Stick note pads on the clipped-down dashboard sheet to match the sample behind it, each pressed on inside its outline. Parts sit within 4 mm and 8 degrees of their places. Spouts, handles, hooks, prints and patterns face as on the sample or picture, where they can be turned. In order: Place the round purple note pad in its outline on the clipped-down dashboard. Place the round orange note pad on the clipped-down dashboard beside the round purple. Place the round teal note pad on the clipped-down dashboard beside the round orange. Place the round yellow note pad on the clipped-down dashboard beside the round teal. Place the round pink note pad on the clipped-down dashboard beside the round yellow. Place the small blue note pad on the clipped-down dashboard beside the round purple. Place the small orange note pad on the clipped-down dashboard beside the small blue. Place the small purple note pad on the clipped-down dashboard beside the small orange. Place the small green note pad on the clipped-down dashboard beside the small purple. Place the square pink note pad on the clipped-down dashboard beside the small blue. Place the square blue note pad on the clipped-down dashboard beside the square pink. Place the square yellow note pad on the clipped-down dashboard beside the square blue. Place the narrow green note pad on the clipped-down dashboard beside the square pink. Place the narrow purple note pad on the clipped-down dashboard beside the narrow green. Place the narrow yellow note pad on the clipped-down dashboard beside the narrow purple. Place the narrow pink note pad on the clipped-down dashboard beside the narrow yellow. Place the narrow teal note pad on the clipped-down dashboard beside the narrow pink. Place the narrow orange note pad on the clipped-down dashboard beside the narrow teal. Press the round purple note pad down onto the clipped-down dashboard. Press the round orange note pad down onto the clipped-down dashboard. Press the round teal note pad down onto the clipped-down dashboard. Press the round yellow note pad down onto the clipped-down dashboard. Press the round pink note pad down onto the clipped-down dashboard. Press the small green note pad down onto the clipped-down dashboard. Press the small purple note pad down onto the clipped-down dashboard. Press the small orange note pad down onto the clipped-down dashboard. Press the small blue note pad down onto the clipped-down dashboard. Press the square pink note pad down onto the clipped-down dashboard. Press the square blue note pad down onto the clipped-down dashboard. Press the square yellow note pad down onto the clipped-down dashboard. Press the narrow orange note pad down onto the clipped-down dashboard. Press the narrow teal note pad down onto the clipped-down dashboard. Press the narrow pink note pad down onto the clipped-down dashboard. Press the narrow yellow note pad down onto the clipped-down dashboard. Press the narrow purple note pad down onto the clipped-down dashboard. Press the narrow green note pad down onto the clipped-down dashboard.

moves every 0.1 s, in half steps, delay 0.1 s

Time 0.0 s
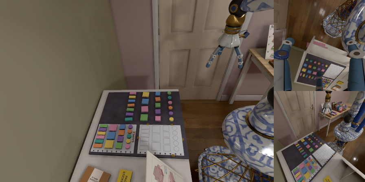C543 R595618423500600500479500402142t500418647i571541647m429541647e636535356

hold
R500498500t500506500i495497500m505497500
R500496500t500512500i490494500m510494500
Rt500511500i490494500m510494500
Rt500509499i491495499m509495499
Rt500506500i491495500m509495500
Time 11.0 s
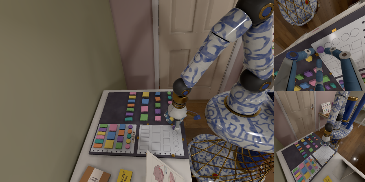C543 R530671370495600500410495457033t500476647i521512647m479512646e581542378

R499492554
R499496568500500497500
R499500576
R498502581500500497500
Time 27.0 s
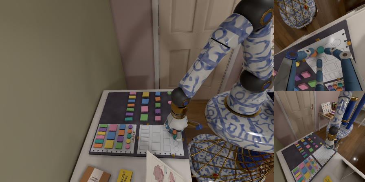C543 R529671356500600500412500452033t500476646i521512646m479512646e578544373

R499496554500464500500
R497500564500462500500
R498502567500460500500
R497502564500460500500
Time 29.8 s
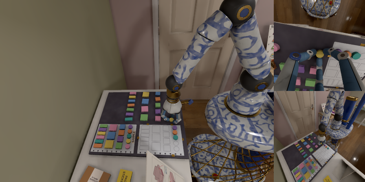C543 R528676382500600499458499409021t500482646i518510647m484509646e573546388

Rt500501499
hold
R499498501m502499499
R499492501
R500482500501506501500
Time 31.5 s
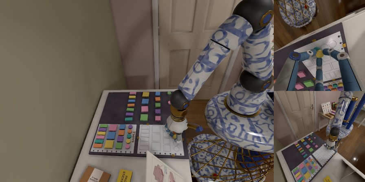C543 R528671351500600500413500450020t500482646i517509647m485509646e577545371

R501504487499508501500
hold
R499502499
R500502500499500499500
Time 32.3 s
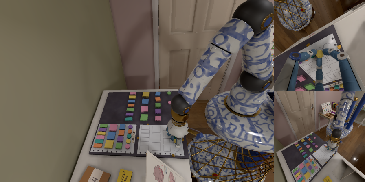C543 R528672348500600500410500457020t500482646i517509647m485509646e576546369

Ri498498499
R501506501
R501512501m501499500
R500516500
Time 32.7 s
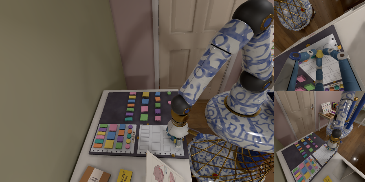C543 R529672348500600500410500457020t500482646i517509647m485509646e575546369

R500514500i498499499
R500510500
R500508500
Rt500501500i499500500m501500500
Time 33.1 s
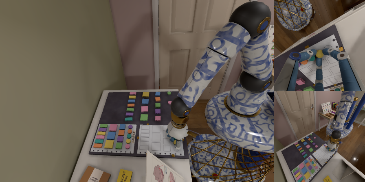C543 R528675348500600500410500457020t500482646i517509647m484508647e573548368

R501500501t500499500i501500500m500501500
Rt500498500i502501500m499501500
R500500500t500497500i502501500m498501500
Ri502501500m497501500
Rm498501500
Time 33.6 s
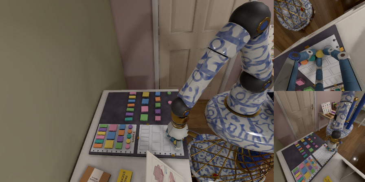C543 R529676348500600500410500457023t500481646i518510646m483509646e573548368

hold
R500496500
R500492500
R500486500
R501480501t500497500i502502500m498502500
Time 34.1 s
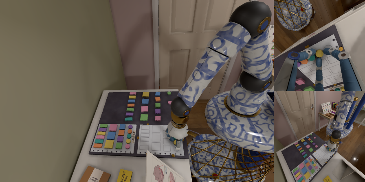C543 R529675348500600500410500457026t500479646i519510646m482510646e574547368

R502480504t500496500i503502500m497503500
R500484511
R499488527
R501490545
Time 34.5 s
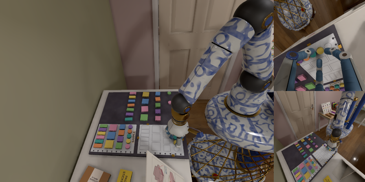C543 R529671349500600500410500457032t500476646i521512646m479512646e576546370

R503492566
R504496583
R503498596
R504498603
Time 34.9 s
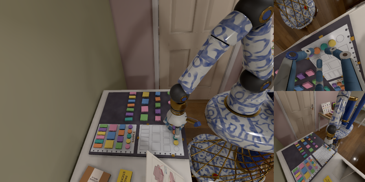C543 R529669362500600499410499457033t500475646i522512647m479513647e579543376

R504498606
R506500607e504498531
R504502606
R503502605
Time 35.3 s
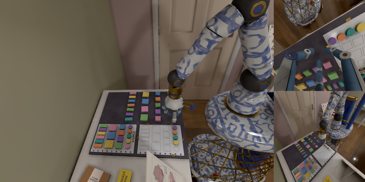C543 R530669385500600499410499457034t500475646i522512647m479513647e580542385

R504504598
R505506588
R502506568
R501506548
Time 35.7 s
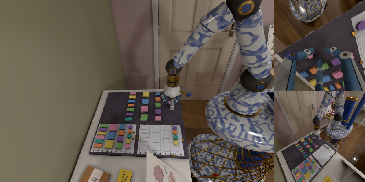C543 R531670403500600499410499457034t500475646i522512647m479513647e579543393

R501504528
R502504516
R500502508
hold
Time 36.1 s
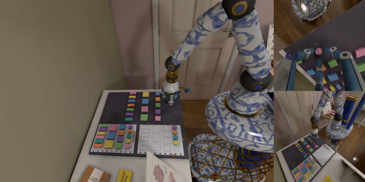C543 R531671412500600499410499457034t500475646i522512647m479513647e577544396

hold
hold
R499508499501502499500
R497516500
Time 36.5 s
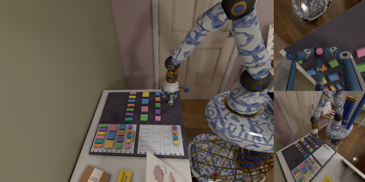C543 R531672413500600500410500457034t500475646i522512647m479513647e577544396

R497518500500502500500
R500516500t500503500i498499500m502499500
R500514500t500505500i496498500m504497500
R500510500i496498500
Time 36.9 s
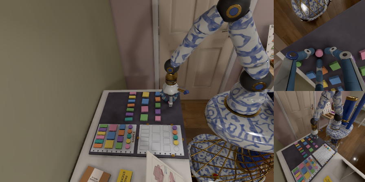C543 R530675413500600500409500458033t500476646i522512646m479512647e574546396

R500506500t500505500i496498500m504497500
Rt500505500i495498500m505498500
Rt500499500m505497500
R503506500t500497500i494498499m506498499
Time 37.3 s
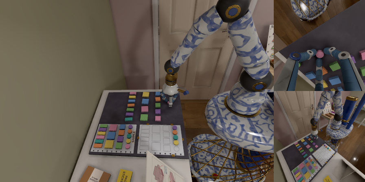C543 R530676413499600500409500458024t500483647i520510647m481510647e574546397

Rt500499500i496499499m503499499
Rt500504499i496499498m503499498
R500504503
R500500503
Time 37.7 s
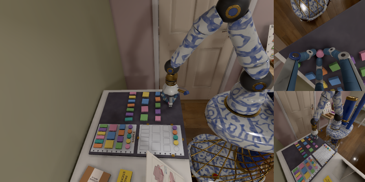C543 R530676413500600500409500458021t500483646i518511646m485508646e574546397

hold
hold
R500496500m502499500
R500490500
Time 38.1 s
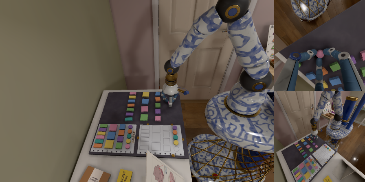C543 R530676413500600500409500458020t500483646i518511646m485508646e574546397

R501482499
R501476493
R499478480
R499482463
